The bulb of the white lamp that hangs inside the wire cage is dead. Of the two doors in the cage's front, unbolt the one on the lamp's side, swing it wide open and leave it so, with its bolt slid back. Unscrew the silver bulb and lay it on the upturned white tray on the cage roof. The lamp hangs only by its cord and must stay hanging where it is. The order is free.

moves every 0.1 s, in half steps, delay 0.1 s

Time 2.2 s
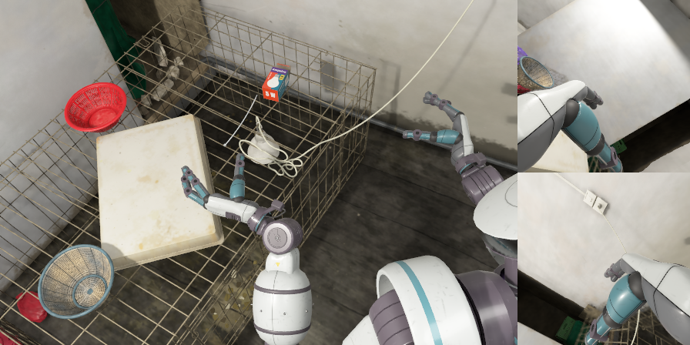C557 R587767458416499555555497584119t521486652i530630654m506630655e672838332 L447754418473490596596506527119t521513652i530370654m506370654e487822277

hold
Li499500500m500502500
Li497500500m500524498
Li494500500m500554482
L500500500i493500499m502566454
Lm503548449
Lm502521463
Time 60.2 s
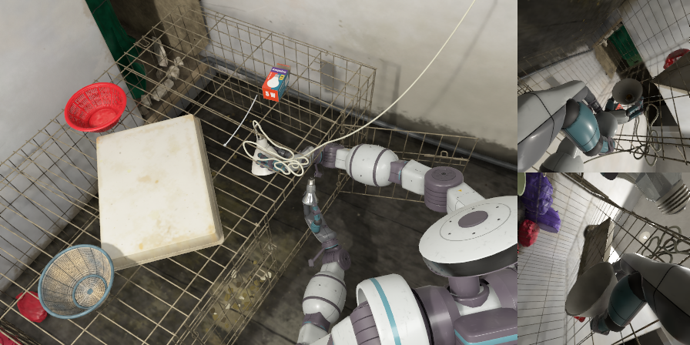C557 R473870507409496541466450420082t521508653i529616655m505606655e614844442 L512891465494407536538465414034t522480654i521405655m509444579e497901322

R499504504506504499500 L560390457509484564500
R496506505506506499500e502496501 L549384464511482566500
R497508508508508499500 L540382470511482568500
R496508509513510500500 L532384474512480571500
R494510511516512499500 L524386481511478576500
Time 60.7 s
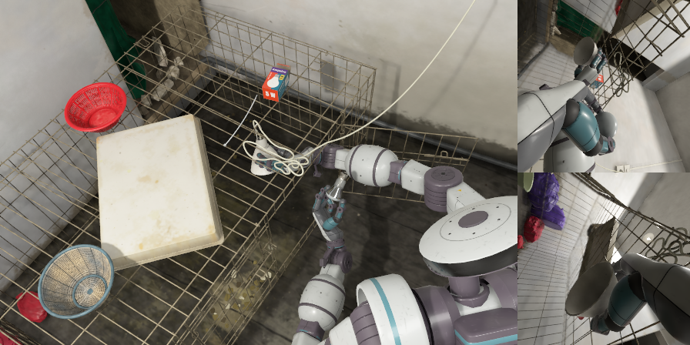C557 R473871508411494545462455419082t521508653i529616655m505606655e613844442 L530863454542416534562500422034t522480654i521405655m509444579e487897313

R493510512517514498500 L517392488509476577500
R495510514517514498500 L506402492508474579500
R495508514516514499500 L498412499506470582500
R495508514516514499500 L485422506503464582500
R495508514516514499500 L470430513503460582500
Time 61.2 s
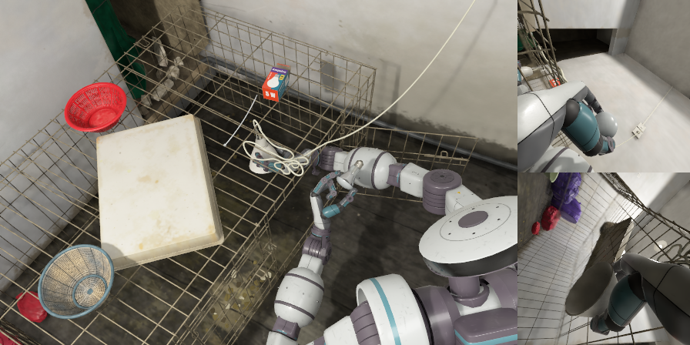C557 R471873512417487554452468418082t521508653i529616655m506606655e612846441 L536837451580459544560551439034t522480654i521405655m509444579e469885309

R496508515516514499500 L451436518500456583500
R496508515516514499500 L436442522499452582500
R496506515516514499500 L419444524497450578500
R495506516517514498500 L402444527495446574500
R498506516517514498500 L385442523493444570500
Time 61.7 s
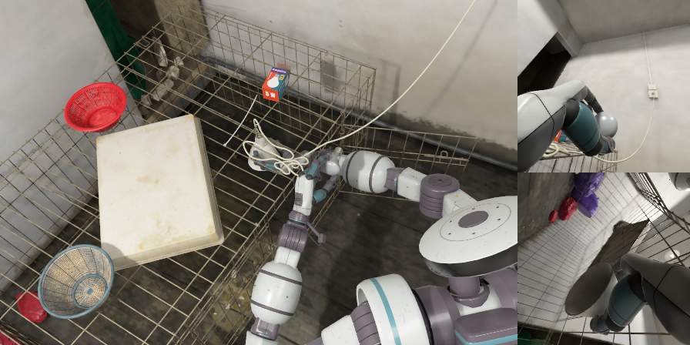C557 R471875516424478561442482421082t522508653i529616655m506606655e610849439 L522824457564517575528586457034t522480654i521405655m509444579e459875305

R498506516516514499500 L374440518491442568500
R496506515514512498500 L365438513489442564500e454450515
R498504513513512500500 L357438507487442558500e446438515
R500504513513512500500 L353438502483442552500e438422513
R499504512510510500500t501513500 L354444498480444550500
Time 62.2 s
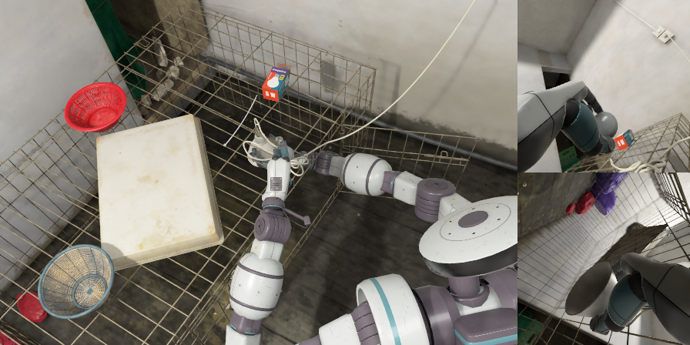C557 R470875521431469566433494426082t522508653i529616655m506605655e607850436 L485809462500545589495589455034t522480654i521405655m509444579e448863308

R498502509508508499500 L354452495474450545500
R500502507506506499500 L355462493469454542500
R501502506503504500500 L356476495462458537500
R500502503503502500500 L356490495456462532500
R499502502 L356508495447470528500
